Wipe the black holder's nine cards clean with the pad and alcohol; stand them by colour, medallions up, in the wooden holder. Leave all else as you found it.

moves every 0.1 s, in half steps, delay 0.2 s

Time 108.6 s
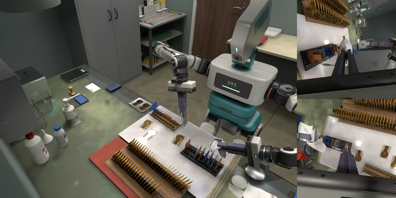C537 R536673439508594468422526557001e513625532 L571689403423533555477406525010e696668387

hold
hold
hold
hold
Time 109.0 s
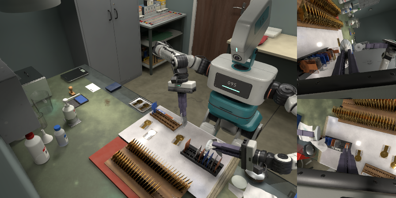C537 R536673439508595468422526557001e513625532 L566688403422526558484404522010e691672385

hold
hold
hold
hold
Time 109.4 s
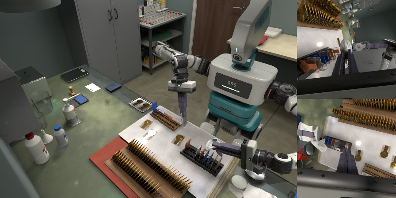C537 R536673439508595468422526557001e513625532 L566688403423526558484404522010e691672385

hold
hold
L489498519
L476496540e487516499
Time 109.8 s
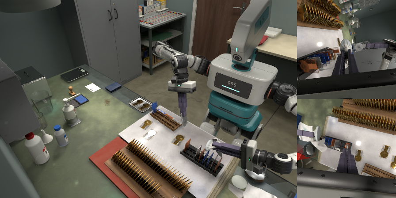C537 R536673439508595468422526557001e513625532 L567688403423526558484404522010e691672385

L463496563e479518497
L454496579e467508493
L449494586e460496490
L451496585e453494490
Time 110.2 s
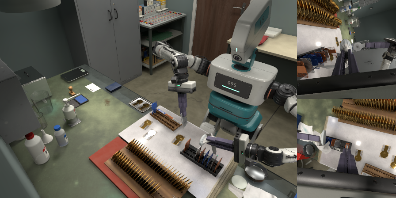C537 R536673439508595468422526557001e514625532 L560688413423526558484404522010e688675385

L455498573e451492492
L458502556
L467504537
L476506521
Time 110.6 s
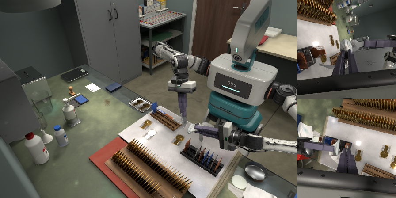C537 R536673439508595468422526557001e514625532 L550687431423526558484404522010e678673383

L478506503
L480506499
L502504521
L521502539
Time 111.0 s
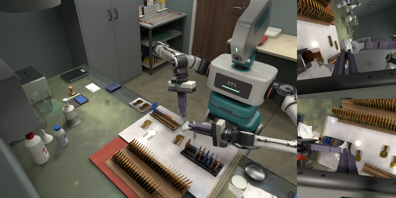C537 R536673439507595469422525558001e514625532 L544688434422526558484404522010e671673382

L512502521
L487502487
L471504467
L472502468
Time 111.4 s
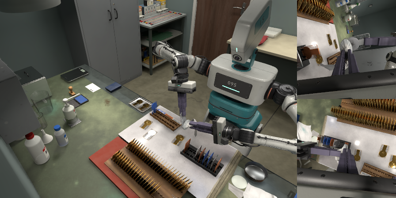C537 R536673439506595469422524558001e514625531 L546688437422526557485404522010e672673382

L492502496e494494499
L513502523
L527502540
L525502541
